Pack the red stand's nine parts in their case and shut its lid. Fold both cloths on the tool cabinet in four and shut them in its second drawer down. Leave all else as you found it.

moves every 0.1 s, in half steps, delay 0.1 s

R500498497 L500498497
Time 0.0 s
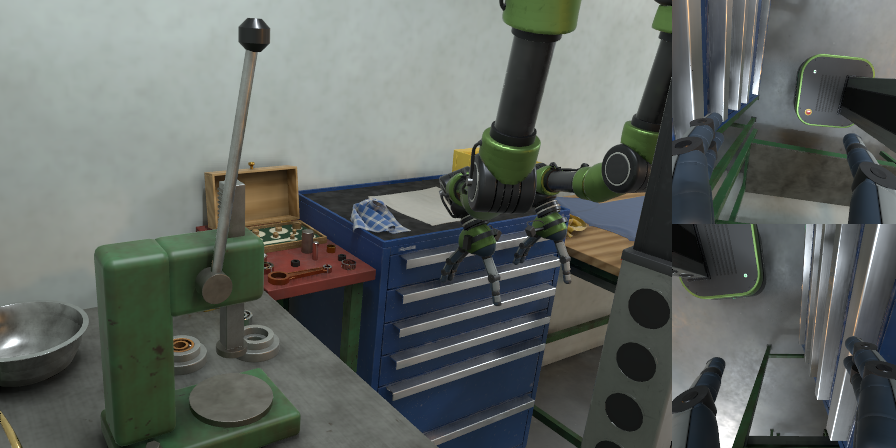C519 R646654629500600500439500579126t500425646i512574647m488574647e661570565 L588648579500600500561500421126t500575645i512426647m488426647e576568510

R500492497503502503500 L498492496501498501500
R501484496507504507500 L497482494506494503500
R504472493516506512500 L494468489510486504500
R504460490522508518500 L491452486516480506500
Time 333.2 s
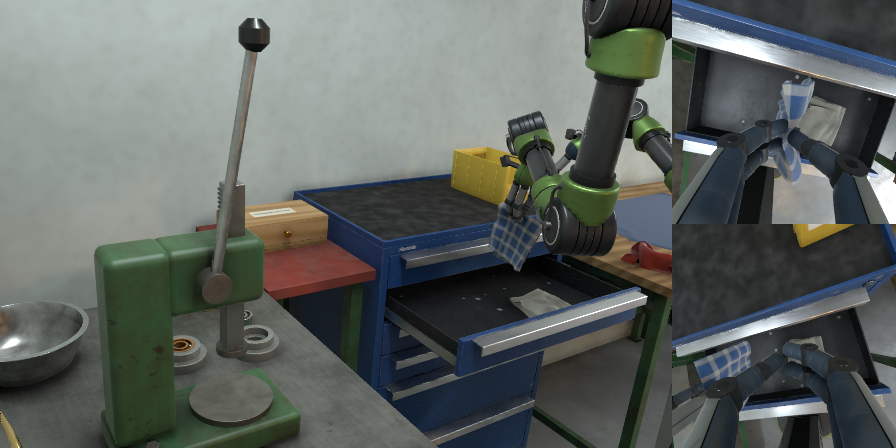C519 R649600636467590528590521539000t500492645i512508646m488508646e708585550 L618614610491598516578497563000t500512644i512497646m488495645e612585507

R514526453510492490500 L502576489497516500500
R514526453510492490500 L501576490499512501500
R514526453510492490500 L501574493
R514526453508492491500 L501576496500506500500
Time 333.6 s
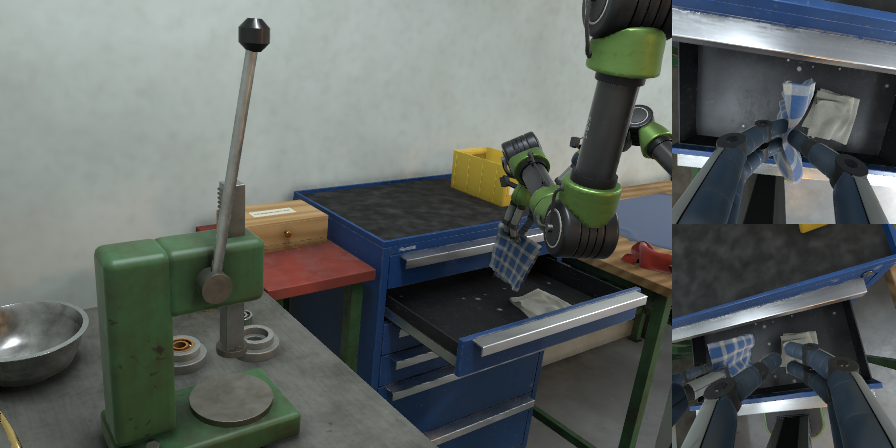C519 R651604628471590532589514543004t500489645i512510647m488510646e712584542 L619626608491599514583499555000t500512644i512497646m488495645e612585505

R514526456508492491500 L500574497500506500500
R513524460507494493500 L500564497
R510518468507494493500 L500550497501504501500
R506510479 L501532499
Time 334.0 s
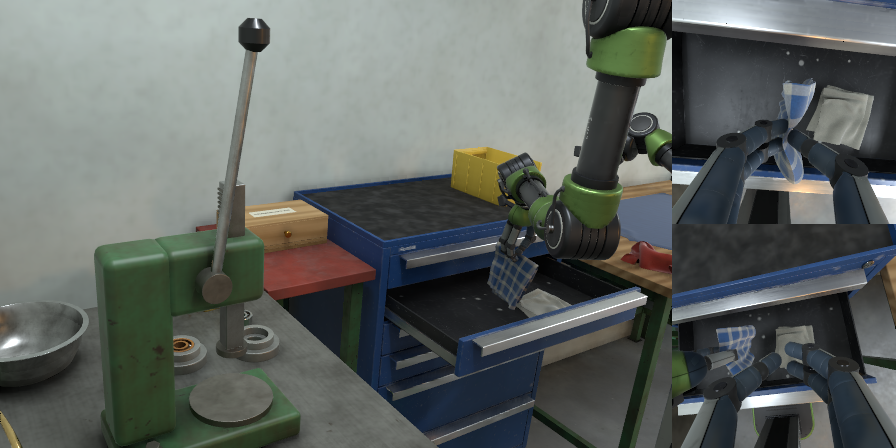C519 R654609622474590534588507548004t500489645i512510647m488510646e715583534 L619638608492599514585500553000t500512644i512497646m488495645e612585504

L501516499
hold
hold
hold
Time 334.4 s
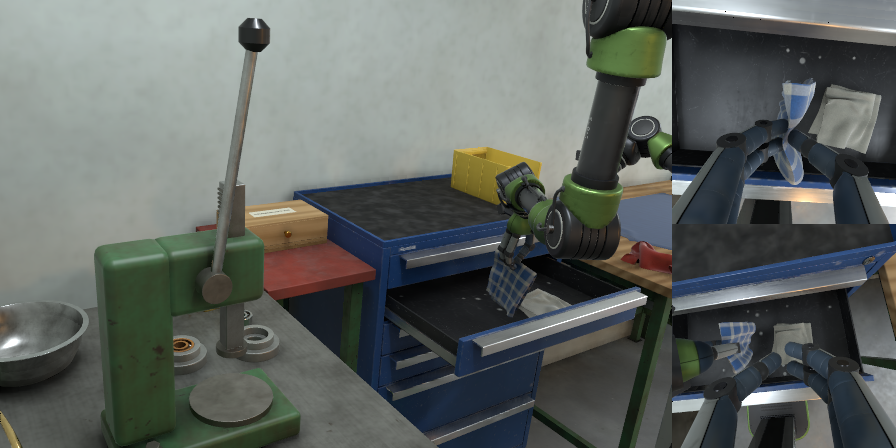C519 R654610619475590536587505549004t500489645i512510647m488510646e717582531 L619642608491599515585500552000t500512644i512497646m488495645e612585504

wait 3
L498506496
L496516496500500497500
L493528493
L490538493500500494500
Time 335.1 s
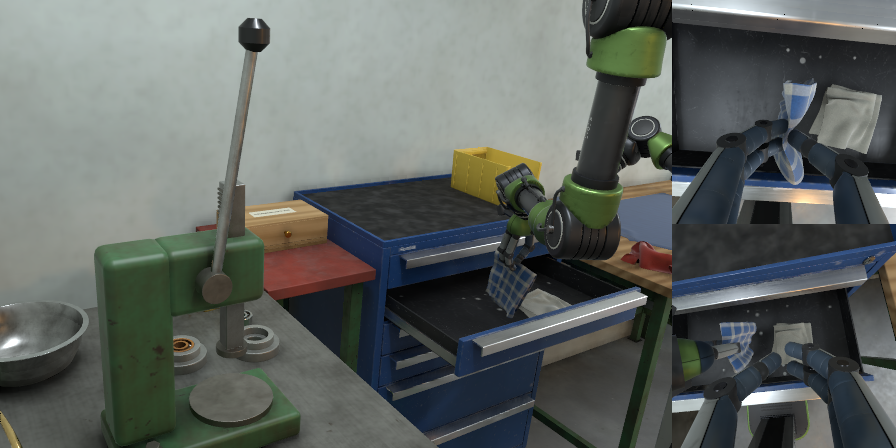C519 R654610619475590536587505549004t500489645i512510647m488510646e717582531 L618643608492599515586499552000t500512644i512497646m488495645e612585504

L485544489501502493500
L481544488
L477542484504500493500
L471540481503500491500
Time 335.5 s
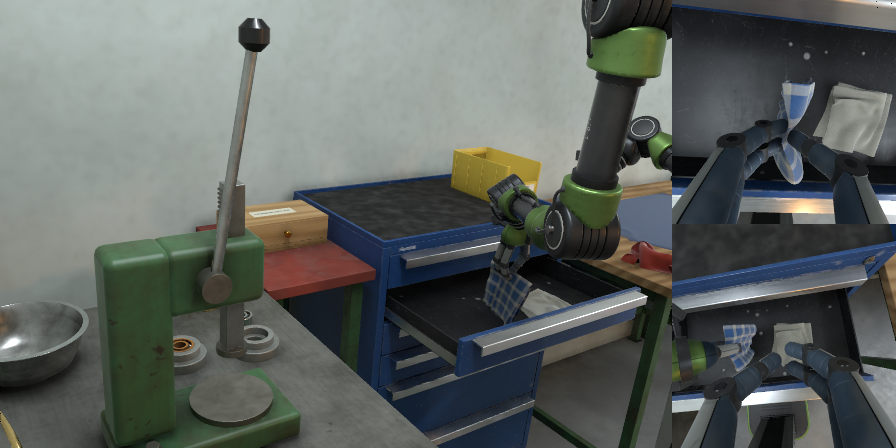C519 R654610619475590536587505549004t500489645i512510647m488510646e717582531 L616650607495599515586497551000t500512644i512497646m488495645e612585504

L470536480504500490500
L467534480504500490500
L465534479504500490500
L464534477504500490500
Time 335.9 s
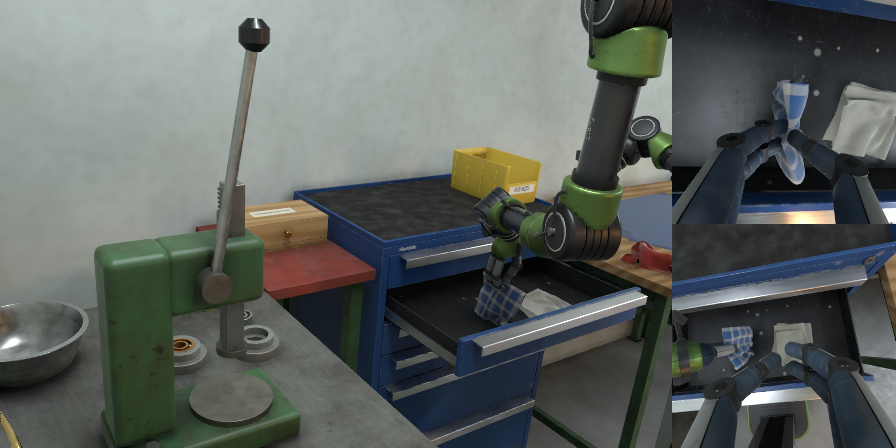C519 R654610619475590536587505549004t500489645i512510647m488510646e717582531 L612656604500599517585491551000t500512644i512497646m488495645e612585503

L462534476504500490500
L461534475504500490500
L461534475502500489500
L459532476502500489500
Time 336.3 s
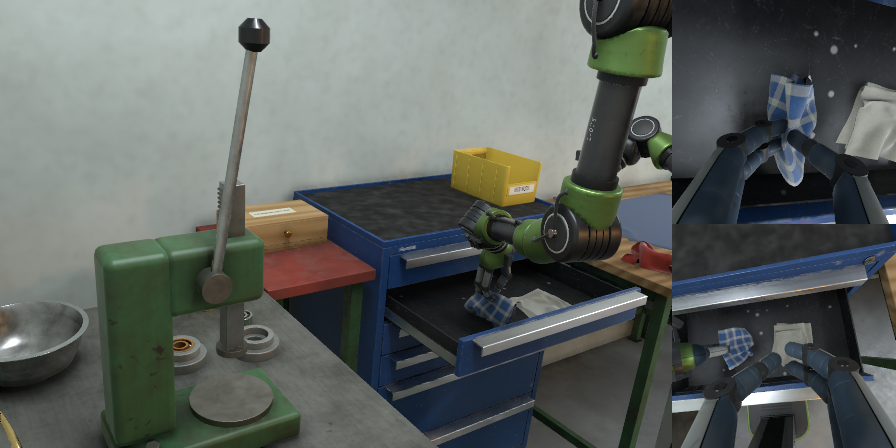C519 R654610619475590536587505549004t500489645i512510647m488510646e717582531 L606662601506598518585485551000t500512644i512497646m488495645e611585502

L459530476502502489500
L459528476504502490500
L461528475502500489500
L461528475502500489500
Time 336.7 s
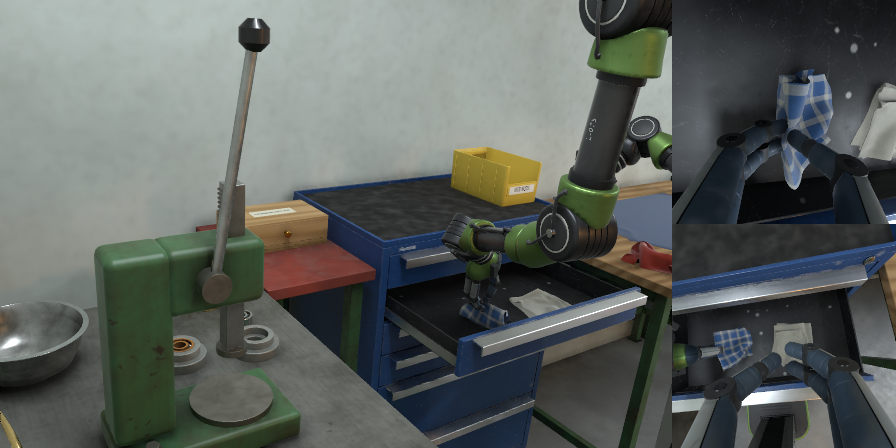C519 R654610619475590536587505549004t500489645i512510647m488510646e717582531 L599667597513597520584479550000t500512644i512497646m488495645e610585504

L461528475501500490500
L461526475501502490500
L459526473501502490500
L461526475501502490500
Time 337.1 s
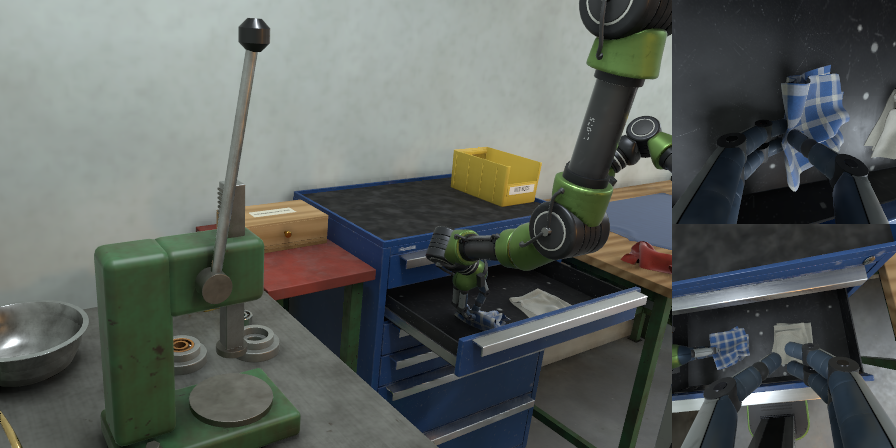C519 R654610619475590536587505549004t500489645i512510647m488510646e717582531 L593672594519596521583473550000t500512644i512497646m488495645e607585506

L465522479501502490500
L474516481
L484508488
hold
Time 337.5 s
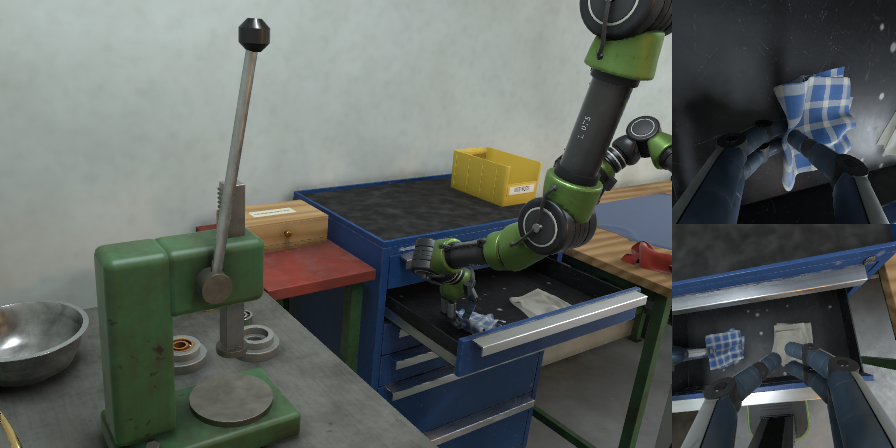C519 R654610619475590536587505549004t500489645i512510647m488510646e717582531 L587675590524595521581468549000t500512644i512497646m488495645e603584510

hold
hold
hold
L500500500501500499500t500481490i500515492m500515492
Lt500493496i500501497m500502497
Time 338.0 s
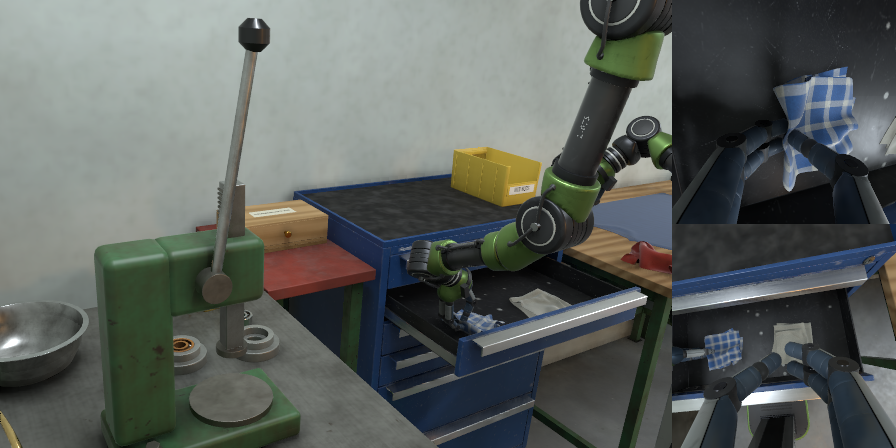C519 R654610619475590536587505549004t500489645i512510647m488510646e717582531 L586676590525595521581468549000t500512644i512497646m488495645e603584510

Lt500507501i500486501m500487501
Lt500512502i500481501m500482501
Lt500515503i500480502m500482502
Lt500509502i500489501m500490501
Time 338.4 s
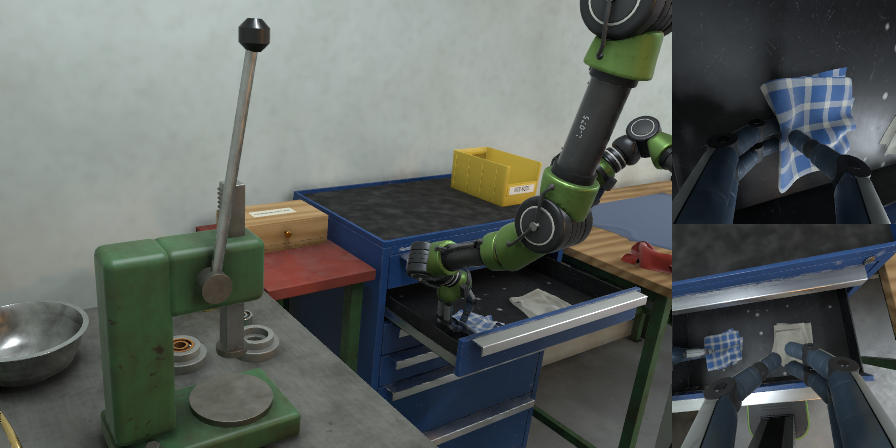C519 R654610619475590536587505549004t500489645i512510647m488510646e717582531 L586676590525594521581467548012t500516644i512487646m488486646e602584511

Lt500503500i500496500m500497500
hold
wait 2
L491494492497500503500
L484484488496498507500
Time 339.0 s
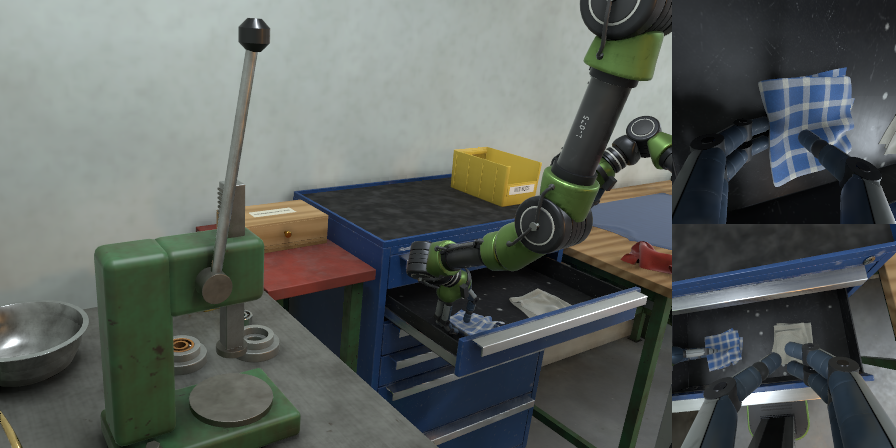C519 R654610619475590536587505549004t500489645i512510647m488510646e717582531 L586676590525594521581467548030t500524645i512477647m488477646e602584511

L484464488494498516500
L493444490495496523500
L503426494497496530500
L511418500498496531500
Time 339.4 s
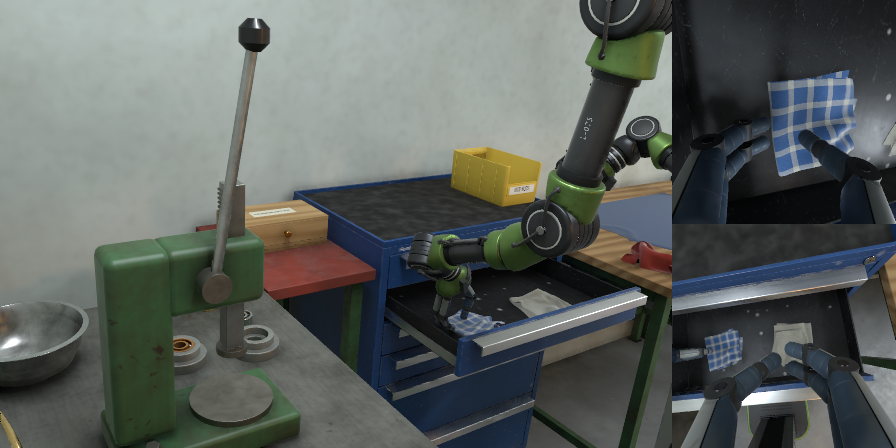C519 R654610619475590536587505549004t500489645i512510647m488510646e717582531 L584672588519596519583474550030t500524645i512477647m488477646e605584507

L518414501500498530500
L521412501499498524500
L524412501501500520500
L525412499502500518500
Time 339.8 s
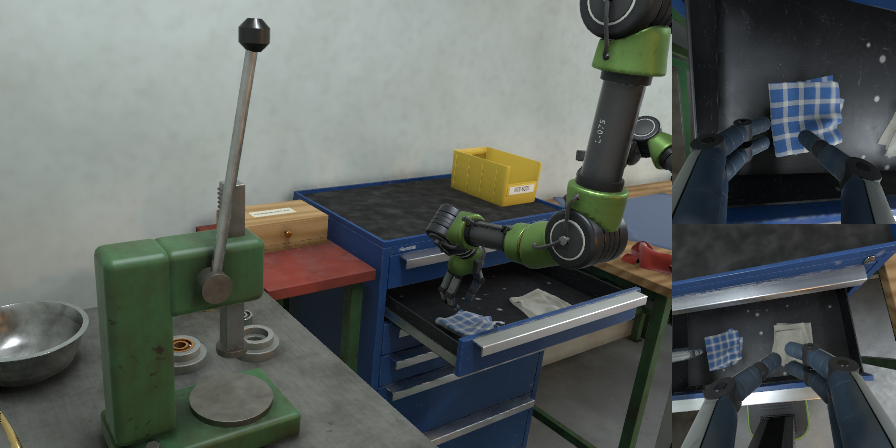C519 R654610619475590536587505549004t500489645i512510647m488510646e717582531 L586659588502598519585488551030t500524645i512477647m488477646e612585497

L528412499503500517500
L527416498502498515500
L524426498502498513500
L518442498500500511500
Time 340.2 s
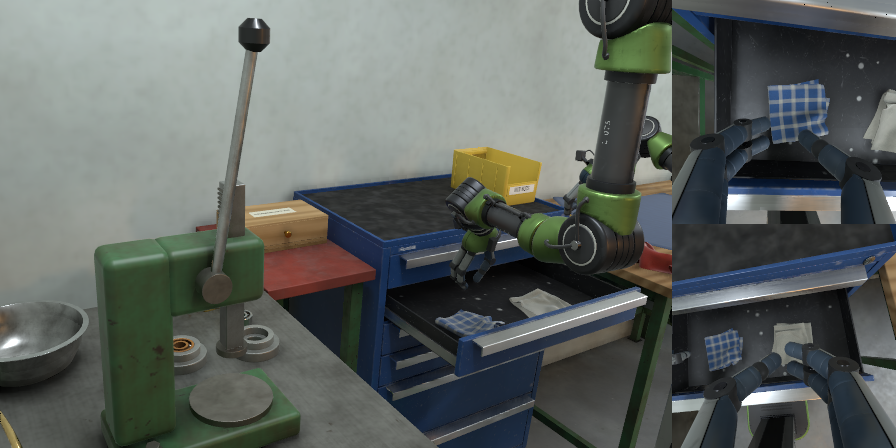C519 R654610619475590536587505549004t500489645i512510647m488510646e717582531 L589645588492598520586496552030t500524645i512477647m488477646e616585491

L513462498502500507500
hold
hold
hold
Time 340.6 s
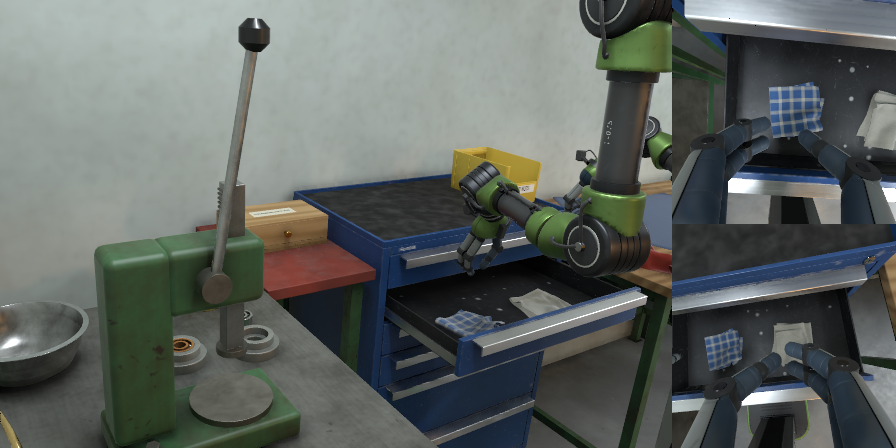C519 R654610619475590536587505549004t500489645i512510647m488510646e717582531 L591638588488597520585500552030t500524645i512477647m488477646e616585488

hold
R499508486 L498494496t500505500i500495500m500495500
R499516472503500500500 L494488492501500501500t500513500i500487500m500487500
R497528451504500498500 L488478486503500503500t500521500i500479500m500479500
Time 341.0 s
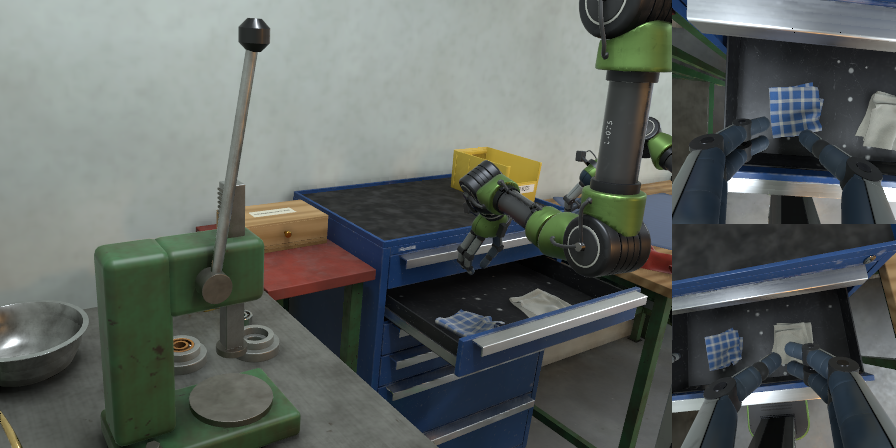C519 R654611618475590536587505549004t500489645i512510647m488510646e717582531 L591637588488597521585500552035t500527645i512475647m488475646e616585488

R496536436506498497500 L485470481504500504500t500525500i500474500m500474500
R496542425506498497500 L485466478507500504500i500481500
R494546421506498497500 L484464477507500504500
R493546420507498495500 L482464478507500504500
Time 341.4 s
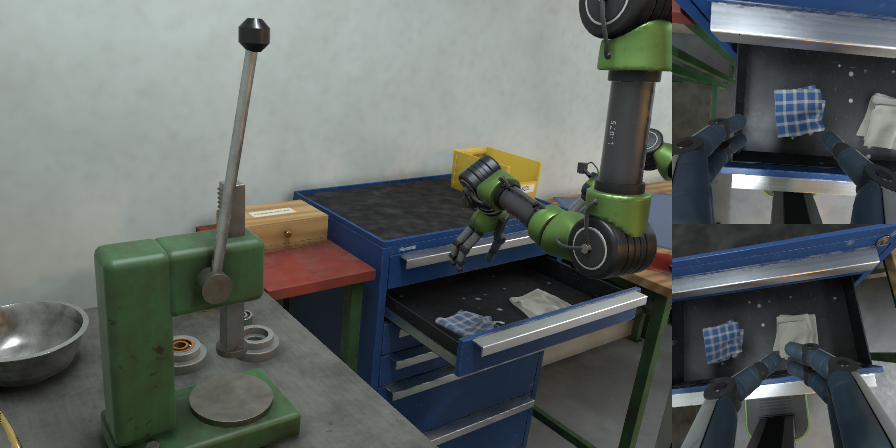C519 R653616609476589538587502550004t500489645i512510647m488510646e724579524 L589633586486596523585500552085t500552645i512449647m488449647e618584486

R494548421507496495500 L481464479504500504500
R496548422506496497500 L481464479504500504500
R498550422506496497500 L481464479504500504500
R503554426504498498500 L482464478506500505500
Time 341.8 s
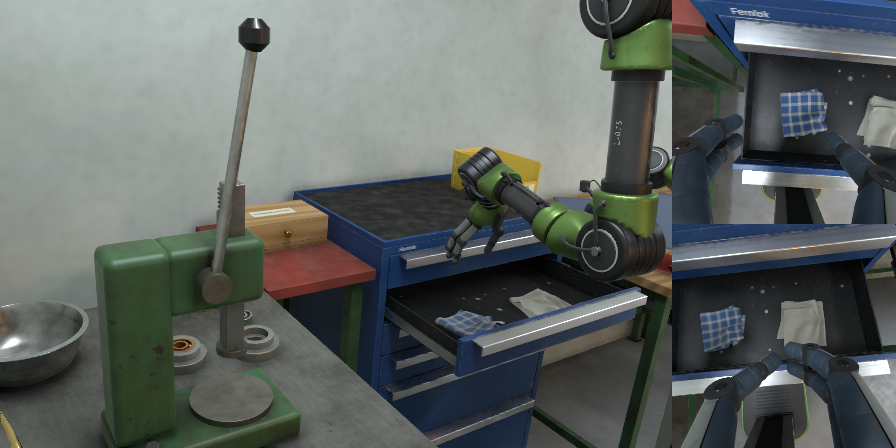C519 R652624597478589541586498551004t500489645i512510647m488510646e737574521 L586627583484595526586500552089t500554645i512448647m488447647e620584483

R506558429 L482464478507500504500
R509562435 L482464478507500504500
R513566436 L482462478507500504500
R513568439 L481462479507500504500
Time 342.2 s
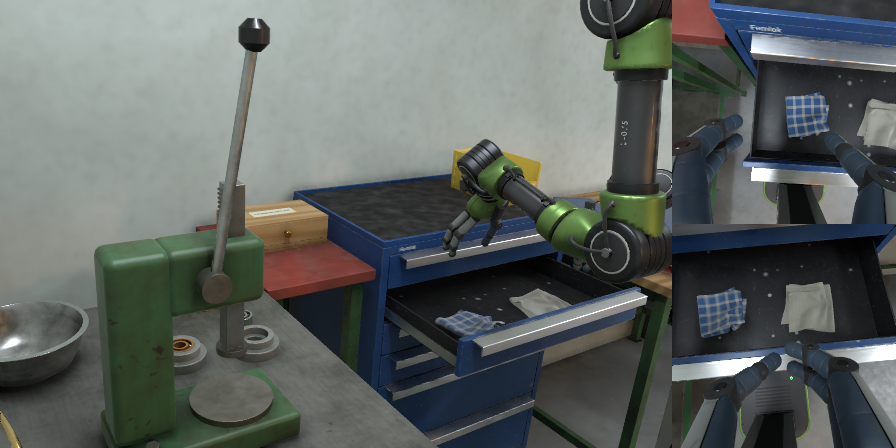C519 R652634586479588542586496551004t500489645i512510647m488510646e751570525 L583621579482594530586500552089t500554645i512448647m488447647e622583481

R515568440 L484464479507500504500
R512568443 L484464479509500503500
R514570447 L484464479511500502500
R510574457500500503500 L484462479513500501500
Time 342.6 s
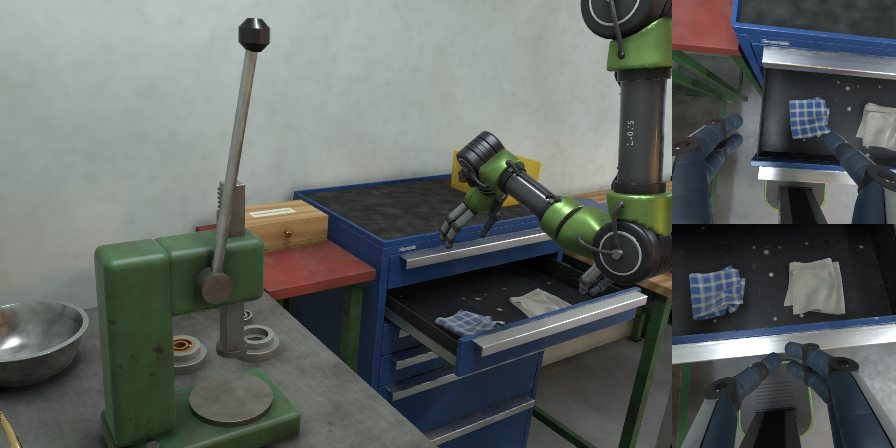C519 R655645576479588542586496551004t500489645i512510647m488510646e759568536 L580615576480592534586499552089t500554645i512448647m488447647e625583480

R507580469502500504500 L484462479514500502500
R503584479502500507500 L484462479513500501500
R502586489502498507500 L484462479513500501500
R500574494502498507500 L487468482513498501500
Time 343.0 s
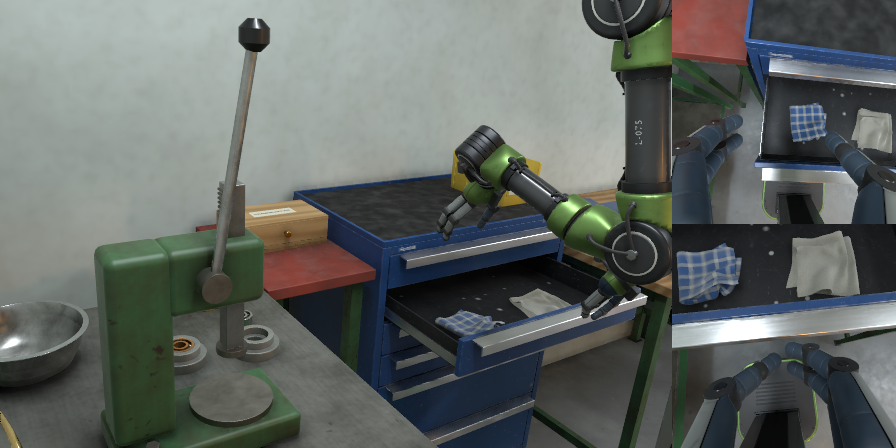C519 R656658572477587543586498551004t500489645i512510647m488510646e760569548 L577609573480589541586496551089t500554645i512448647m488447647e628582479

R500560497 L490474485
R501538499500500503500
L497492494503500500500
hold
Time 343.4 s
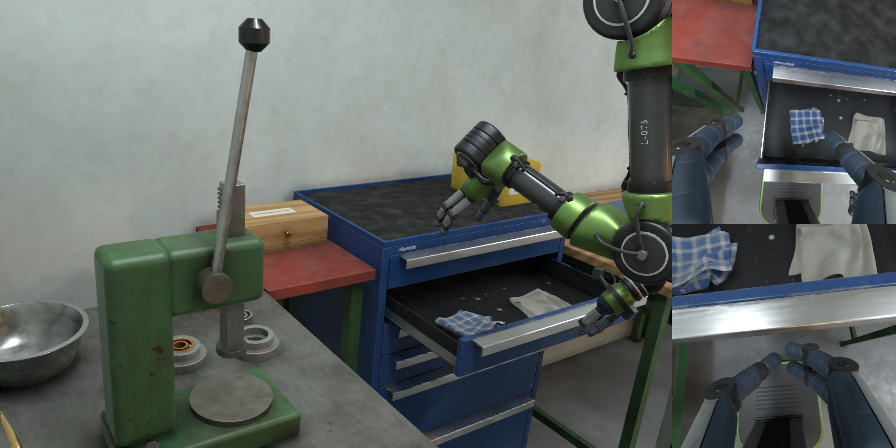C519 R656667571474586543586500552004t500489645i512510647m488510646e757571549 L576605571479587545585493552089t500554645i512448647m488447647e631582479

hold
R499500499
hold
hold
hold
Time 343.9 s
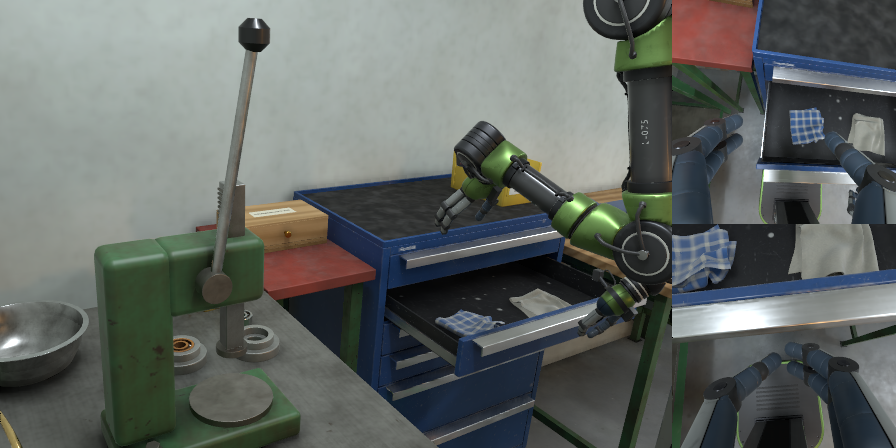C519 R656667571474586543586500552004t500489645i512510647m488510646e756571549 L576605571480587546585493552089t500554645i512448647m488447647e631582479

R496500507
R492500514501500501500
R487500523
R483498528504500501500
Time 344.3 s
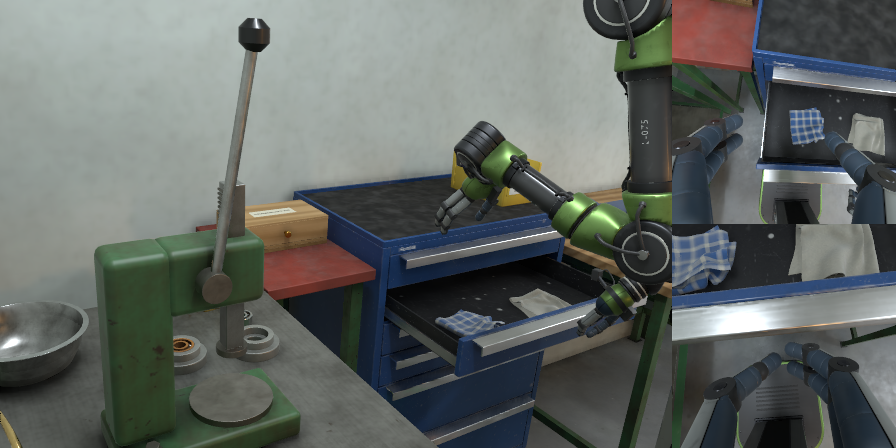C519 R655667572474586543586500551004t500489645i512510647m488510646e756571548 L576605571480587546585493552089t500554645i512448647m488447647e631582479

R477498533507500504500
R473498541509500505500
R465498549510500507500i500501500
R464498557510500507500i500501500
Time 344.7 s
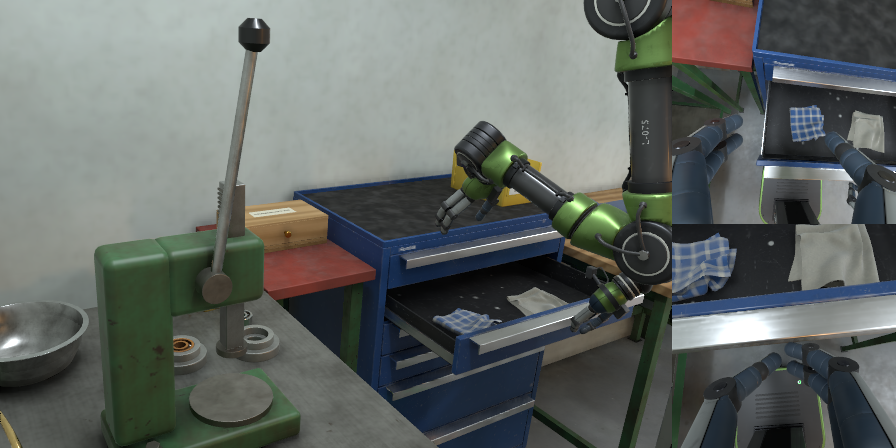C519 R653667577473585545586500551004t500489645i512509647m488510646e752573542 L576605571480587546585493552089t500554645i512448647m488447647e631582479

R461498559510500507500 L499500501
R464498557510500507500
R464500554510500507500i500502501
R467500551510500507500
